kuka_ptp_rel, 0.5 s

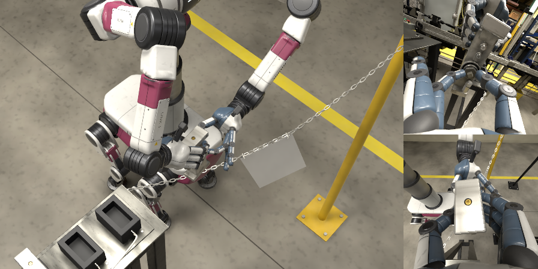R joints 129 5 -36 103 -117 88 101, 445 -281 240, -1 80 -61, 100 6 7, 34, tips 0 -27 144, 23 24 146, 0 25 145, -23 25 146. L joints 85 7 53 93 94 -36 -84, 443 -225 177, 11 -99 -3, -95 -12 28, 17, tips 0 18 145, 23 -88 140, 0 -17 145, -23 -88 140. Torso joints 326. Camera 1008 -914 1552, -36 43 -83, 73 68 4

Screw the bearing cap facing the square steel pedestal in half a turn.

R: PTP_REL {A1 -0.09, A2 0.17, A3 0.08, A4 0.02, A5 0.11, A6 0.08, A7 0.00}
R: GRIP(19.4)
L: PTP_REL {A1 -0.51, A2 -0.84, A3 -1.07, A4 -1.39, A5 -1.22, A6 -2.91, A7 -38.05}
L: GRIP(3.3)
L: SET_thumb({thumb_x 0.0, thumb_y 28.4, thumb_z 17.4})
L: SET_index({index_x 0.0, index_y 1.0, index_z 0.9})
L: SET_middle({middle_x 0.0, middle_y -37.5, middle_z 27.6})
L: SET_ring({ring_x 0.0, ring_y -1.2, ring_z -0.5})
